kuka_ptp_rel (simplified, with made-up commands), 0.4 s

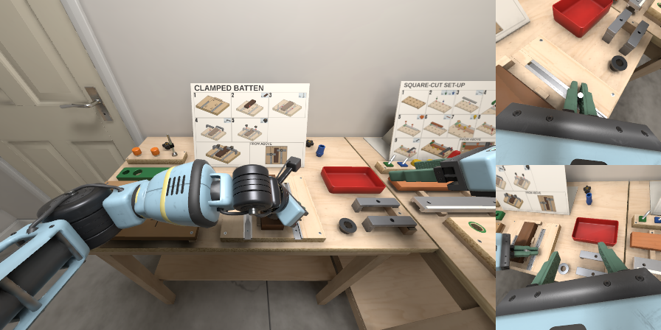R joints 121 89 -71 133 -95 63 26, 472 -341 188, 67 26 -70, 37 -93 0, 72. L joints 104 13 -80 106 -127 61 32, 484 -137 45, 32 -62 -71, -89 -46 0, 6. Torso joints 359. Base. Head 0 40. Camera 215 0 420, 77 0 -64, 0 -100 0

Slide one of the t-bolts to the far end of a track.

R: PTP_REL {A1 -0.15, A2 0.06, A3 -0.15, A4 0.09, A5 -0.17, A6 -0.17, A7 0.06}
L: PTP_REL {A1 1.51, A2 -1.26, A3 0.51, A4 -11.48, A5 6.89, A6 -4.89, A7 -10.28}
L: GRIP(0.0)
SET_torso({t1 1.2})
